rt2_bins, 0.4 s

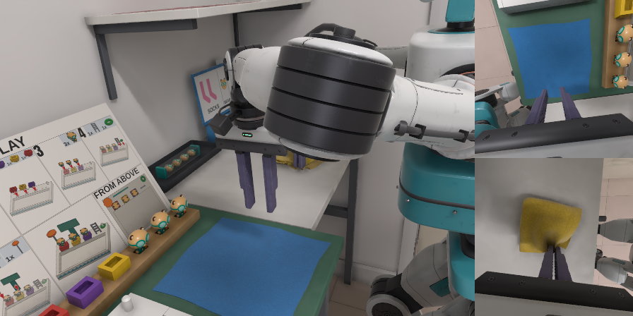R 406 -122 19, 0 0 -100, -98 18 0, 5. L 363 249 106, 0 -9 -100, 100 1 0, 32. Base. Camera 110 786 459, 44 -80 -40, -89 -45 -8

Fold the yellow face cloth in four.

0 121 113 171 129 128 130 255 128 128 128 128 128 128 191 128 128 128
